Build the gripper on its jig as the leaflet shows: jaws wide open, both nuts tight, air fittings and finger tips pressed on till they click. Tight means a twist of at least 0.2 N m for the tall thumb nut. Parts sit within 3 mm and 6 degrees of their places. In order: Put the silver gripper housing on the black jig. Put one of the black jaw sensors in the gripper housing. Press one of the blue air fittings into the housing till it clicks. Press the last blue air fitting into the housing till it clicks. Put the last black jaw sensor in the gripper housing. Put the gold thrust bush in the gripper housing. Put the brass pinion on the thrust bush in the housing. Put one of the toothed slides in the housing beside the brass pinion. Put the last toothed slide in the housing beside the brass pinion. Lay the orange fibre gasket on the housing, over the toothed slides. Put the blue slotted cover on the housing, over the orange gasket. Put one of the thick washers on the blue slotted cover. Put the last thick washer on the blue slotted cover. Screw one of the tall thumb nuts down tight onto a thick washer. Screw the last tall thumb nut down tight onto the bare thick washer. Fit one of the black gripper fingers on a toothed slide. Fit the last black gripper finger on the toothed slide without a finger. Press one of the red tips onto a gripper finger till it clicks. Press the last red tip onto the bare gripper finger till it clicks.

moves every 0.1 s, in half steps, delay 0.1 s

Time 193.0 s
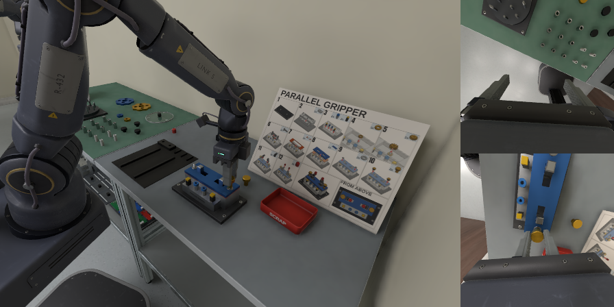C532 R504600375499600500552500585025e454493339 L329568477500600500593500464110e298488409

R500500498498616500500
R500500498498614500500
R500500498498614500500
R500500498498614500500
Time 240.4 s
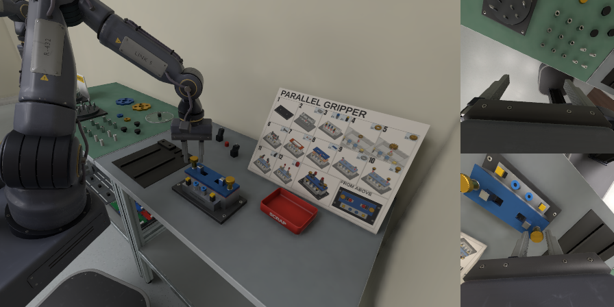C532 R477600399500600500401500484033e412498396 L329568478500600500593500464110e298488409

R500498498500380500500
R501498496500378500500
R501498496500380500500
R500500498500380500500
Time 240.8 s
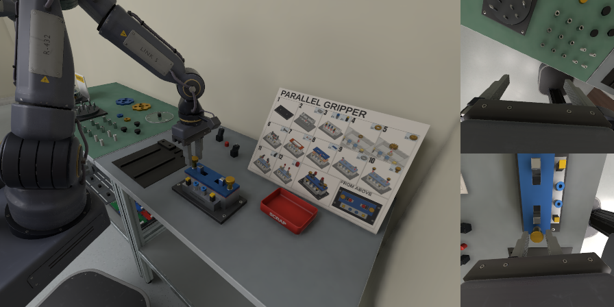C532 R477601399500600500450500413033e420490383 L329568477500600500593500464110e298488409

R500498500500380500500
R500498498500380500500e536490452
R500498498500382500500
R498500499500380500500
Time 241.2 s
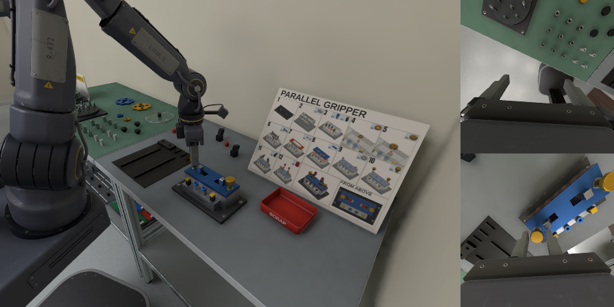C532 R477600399500600500535500406033e429487370 L329568477500600500593500464110e298488409

R500498498500380500500
R500498498500378500500
R500498498500378500500
R498500499500380500500
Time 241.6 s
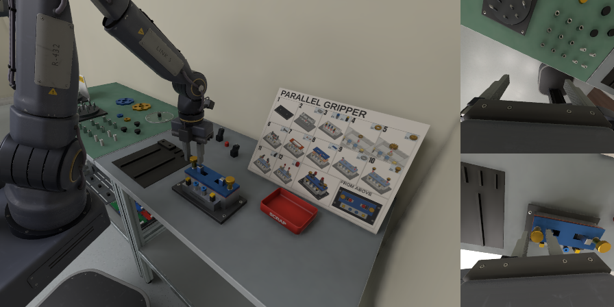C532 R477600399500600500595500469033e436486361 L329568477500600500593500464110e298488409

R498500499500380500500e515504484
R500498498500380500500
R500498498500378500500
R500498498500382500500
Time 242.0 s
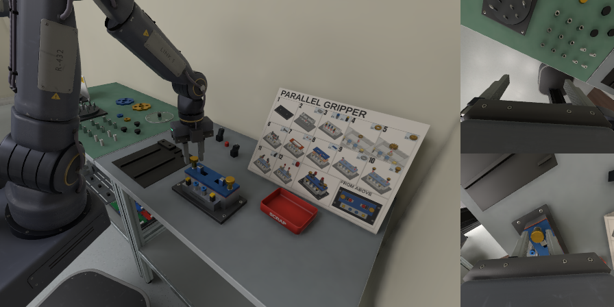C532 R477600399500600500584500554033e440487357 L329568477500600500593500464110e298488409

R500500498500380500500
R500500498500380500500
R500498498500380500500
R498498499502380500500
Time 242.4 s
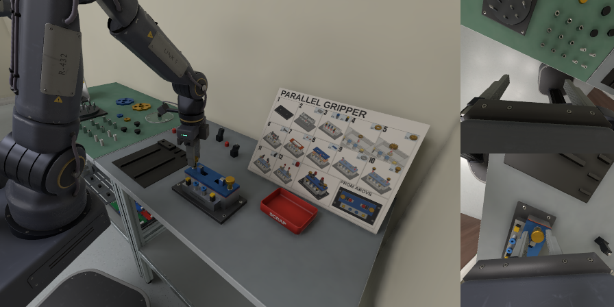C532 R477601399500600500512500599033e443487354 L329568477500600500593500464110e298488409

R500498498502406500467
R500498498500452500500
R500498498500486500500
R498500499
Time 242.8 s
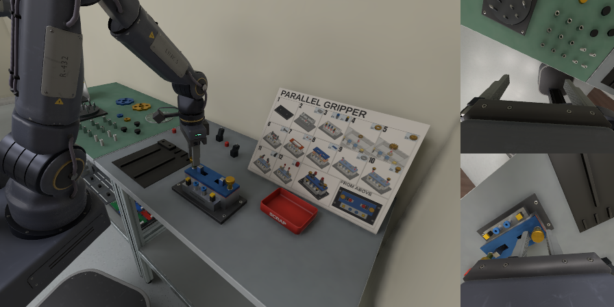C532 R477600399500600500459500591031e444488352 L329568477500600500593500464110e298488409

hold
hold
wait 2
R500500498500546500500e493498512
R500500498500594500500
